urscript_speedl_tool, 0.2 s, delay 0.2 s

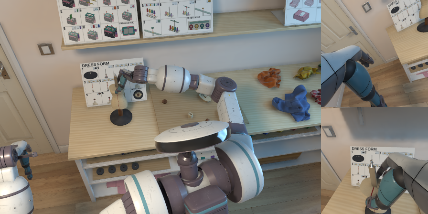R -244 1067 1168, -56 82 -7, -9 2 100, 42, tips 22 15 153, 21 100 155, 9 55 78. L -581 1044 634, 0 100 0, 38 0 -92, 119, tips 22 14 152, 30 -130 154, 6 -130 154. Base. Camera 2150, 1 73 68, 100 -1 0

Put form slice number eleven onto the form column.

speedl(in_tool([-0.128, 0.003, -0.167, 0.04, -0.07, -0.09]), a=5) # right
rq_move(149) # right
set_thumb([-0.002, -0.033, 0.000]) # right
set_index([0.000, 0.029, 0.000]) # right
set_middle([0.000, -0.005, 0.023]) # right
speedl(in_tool([0.000, 0.000, 0.000, 0.00, 0.00, 0.00]), a=5) # left
rq_move(0) # left
set_thumb([0.000, 0.000, 0.000]) # left
set_index([0.000, 0.000, 0.000]) # left
set_middle([0.000, 0.000, 0.000]) # left
set_base([0.000, 0.000, 0.00])
